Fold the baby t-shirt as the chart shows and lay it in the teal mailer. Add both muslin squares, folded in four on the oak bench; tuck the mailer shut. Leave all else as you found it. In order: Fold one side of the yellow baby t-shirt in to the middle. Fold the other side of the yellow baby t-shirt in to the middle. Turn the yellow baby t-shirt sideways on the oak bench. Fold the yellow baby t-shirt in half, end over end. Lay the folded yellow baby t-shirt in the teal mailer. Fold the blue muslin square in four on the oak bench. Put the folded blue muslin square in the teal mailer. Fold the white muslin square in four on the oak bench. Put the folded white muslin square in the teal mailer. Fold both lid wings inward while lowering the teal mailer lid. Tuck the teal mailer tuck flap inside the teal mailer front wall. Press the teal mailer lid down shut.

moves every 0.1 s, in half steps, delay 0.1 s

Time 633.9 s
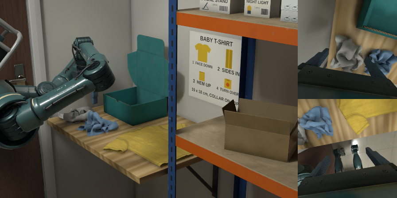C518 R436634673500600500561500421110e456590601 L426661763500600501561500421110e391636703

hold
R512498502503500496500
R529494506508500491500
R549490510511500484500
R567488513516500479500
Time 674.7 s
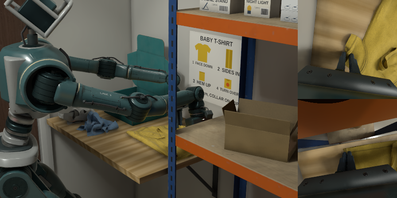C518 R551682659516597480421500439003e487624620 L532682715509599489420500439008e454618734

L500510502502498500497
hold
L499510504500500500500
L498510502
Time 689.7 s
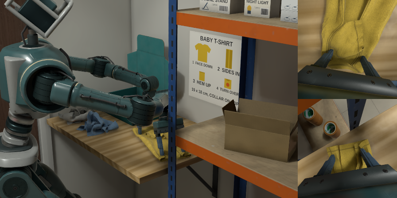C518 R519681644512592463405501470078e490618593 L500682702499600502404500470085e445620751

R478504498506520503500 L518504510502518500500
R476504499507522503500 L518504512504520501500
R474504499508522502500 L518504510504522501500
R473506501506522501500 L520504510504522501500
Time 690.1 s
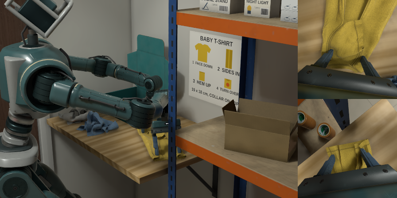C518 R513681644505594467401501487078e489620590 L504682704499600504401500487085e447619749

R473504503506522501500 L520504510502522500500
R471504504508524502500 L522504510502524500500
R471506504508524502500 L523502508504524501500
R470506506508524500500 L521502506504524501500
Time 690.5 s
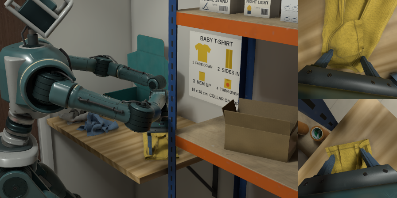C518 R508681645500596471400500502078e488622588 L509682705500600506400500502085e448618747

R469506510508524500500 L521504506504524501500
R469504512508526500500 L521504506504524499500
R469506512508526500500 L521504506504524499500
R469506512508524500500 L521502506502524500500
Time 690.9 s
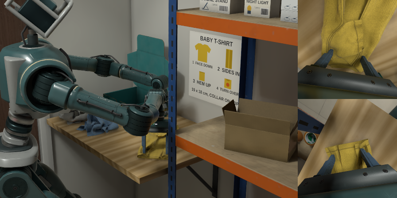C518 R501681647496597477402501520078e487624586 L513682706502600508402500520085e450617744

R468504516509524498500 L520502504502524500500
R468504518507524497500 L520504504504524499500
R468506518507526497500 L520504502504526499500
R470506521509524498500 L520502502502524498500
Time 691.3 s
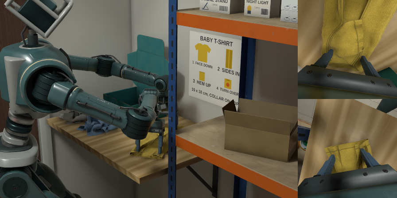C518 R495681651494598484407501537078e486626585 L517682707504599509407500538085e452616741

R471504521507524497500 L518502501502524498500
R471504521507524497500 L516502501504524499500
R473504523507522497500 L516502499504522499500
R475504524507522497500 L517502497502522498500
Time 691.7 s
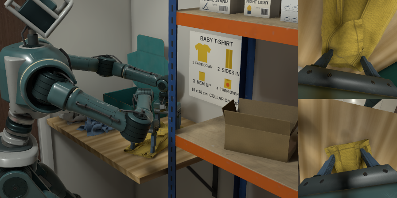C518 R489681655494599490415501553078e485629586 L521681707506599511415500553085e453616738

R475504524505522497500 L515504499502522498500
R475504524505520495500 L513504498502520498500
R477504524505520495500 L511502498502518498500
R479504522505518497500 L511502496502518498500
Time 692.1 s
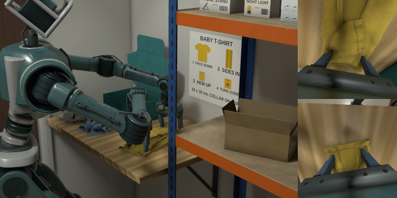C518 R484681660497600494424501565078e484631588 L523681706509599511424500565085e453616737

R481504523505518497500 L511504496502518498500
R484504521505516497500 L509504498502516498500
R484504519503514496500 L507504497502516498500
R486504520503514496500 L507502497500514500500
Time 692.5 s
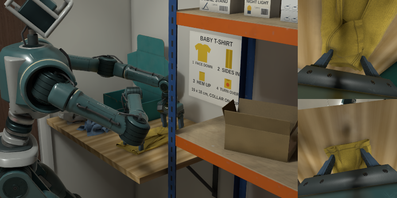C518 R480681664498600497432501574078e484633591 L525681706512599511433500574085e454616736

R488504518503514496500 L507504497500512500500
R489504516502512498500 L505504497500510498500
R491504513502508498500 L502504498502508498500
hold
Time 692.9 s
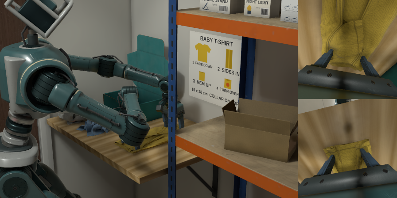C518 R478681668500600499439500579078e483635593 L526681705514599510438501579085e454616736

hold
L500504500
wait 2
R498478500500498500500 L498482502
R498454498500494500500e516468501 L495460503500496502500
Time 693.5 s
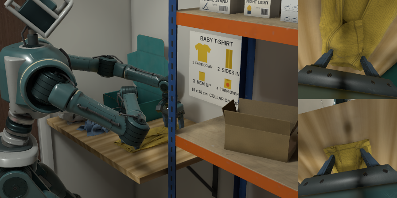C518 R478680668500600500438500579078e484634593 L526680705514599510439500579085e454615736

R501454496502486500500e520454494 L489452506498488502500
R501468494504480501500e512466488 L485458505497484504500
R499484496502484500500 L491476504498488502500
R500496498
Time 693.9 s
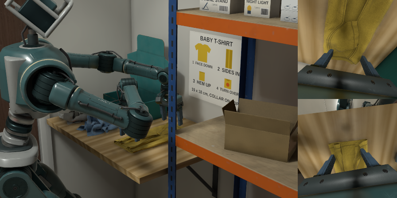C518 R478672667500600502430499571078e487628592 L524672706511599510432501573085e453611739

hold
hold
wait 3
L498500498
hold
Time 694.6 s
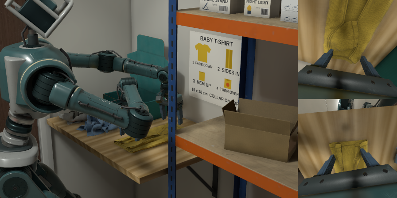C518 R478672667500600501430499571078e487627592 L524672706511599510432501573085e453611740

hold
hold
R501494494504486499460 L487490506495488503460
R503488486509470498460 L471480511493474505460
